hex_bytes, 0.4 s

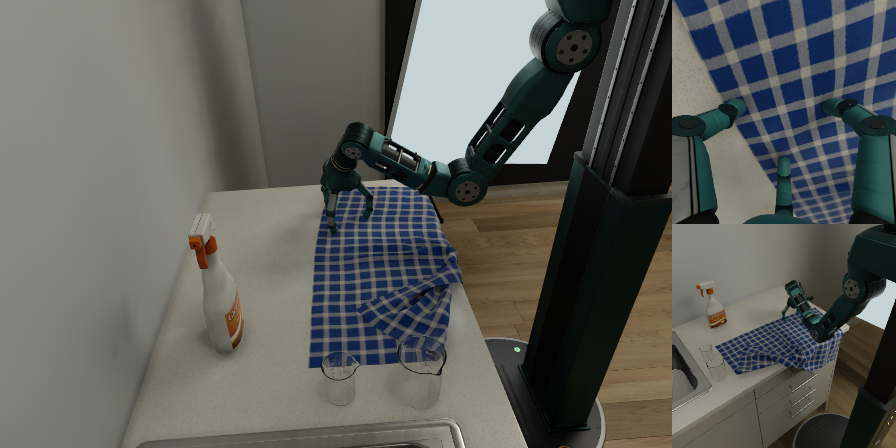R -18 673 1029, 0 100 0, 60 0 -80, 100, tips 0 -58 152, 51 30 152, -50 29 152. Camera 688, -3 56 83, 100 5 0

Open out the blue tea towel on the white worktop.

61B67B7FE80B7F16EC5408008008007ED7FE7FE800800800
